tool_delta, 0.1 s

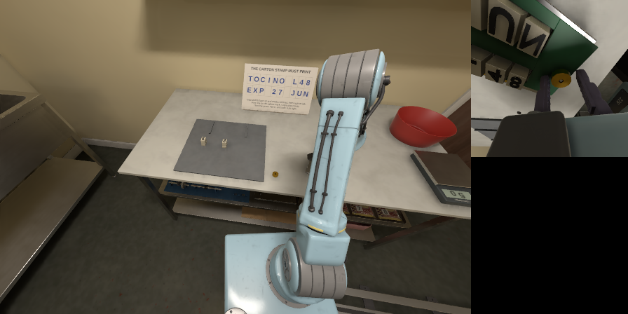R 394 606 422, 0 100 0, 20 0 -98, 38. Base. Camera 1450, 0 78 63, 100 0 0

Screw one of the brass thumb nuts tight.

R492503500500500443500 B500500500
